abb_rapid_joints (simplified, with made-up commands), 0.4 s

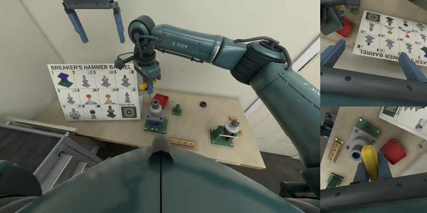R joints 91 4 -82 80 -91 98 -51, 457 50 229, 1 0 -100, 81 59 1, 17. L joints 131 30 -113 76 -56 98 -139, 499 184 407, 0 0 -100, 0 100 0, 110. Torso joints 390. Base. Head 0 50. Camera 106 0 533, 64 0 -77, 0 -100 0
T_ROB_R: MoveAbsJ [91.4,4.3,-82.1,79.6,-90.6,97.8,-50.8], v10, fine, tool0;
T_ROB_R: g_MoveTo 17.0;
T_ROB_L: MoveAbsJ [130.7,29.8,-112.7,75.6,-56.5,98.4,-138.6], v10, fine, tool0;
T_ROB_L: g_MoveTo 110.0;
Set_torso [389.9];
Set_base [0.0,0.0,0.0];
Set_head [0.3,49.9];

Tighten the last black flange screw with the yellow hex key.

T_ROB_R: MoveAbsJ [91.7,4.3,-82.2,79.5,-90.1,98.3,-102.3], v10, fine, tool0;
T_ROB_R: g_MoveTo 0.3;
T_ROB_L: MoveAbsJ [130.7,29.7,-112.6,75.4,-56.4,98.6,-138.7], v10, fine, tool0;
Set_torso [388.5];
Set_head [0.2,49.8];
